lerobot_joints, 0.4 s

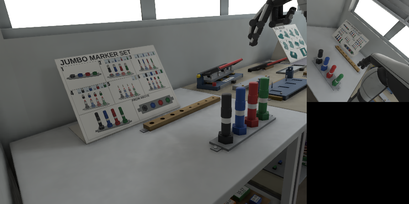R joints 28 -12 101 9 86 -88, 499 -86 1107, 1 2 -100, 87 50 2, 136, tips 21 -16 175, 34 149 177, 9 149 178, -14 57 94, -30 55 85. Torso joints 376. Base. Camera 60 553 1167, 87 -37 -32, -42 -90 -10
{"j1.pos": 27.9, "j2.pos": -11.7, "j3.pos": 100.9, "j4.pos": 8.7, "j5.pos": 85.8, "j6.pos": -87.8, "grip.pos": 100, "thumb_x.pos": 21.3, "thumb_y.pos": -15.9, "thumb_z.pos": 175.1, "index_x.pos": 34.0, "index_y.pos": 148.7, "index_z.pos": 177.0, "middle_x.pos": 8.7, "middle_y.pos": 149.0, "middle_z.pos": 178.0, "ring_x.pos": -13.9, "ring_y.pos": 57.4, "ring_z.pos": 94.1, "little_x.pos": -30.0, "little_y.pos": 55.1, "little_z.pos": 84.7, "t1.pos": 376.2, "forward.pos": 0.0, "left.pos": 0.0, "turn_left.pos": 0.0}

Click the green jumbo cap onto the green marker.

{"done": true}
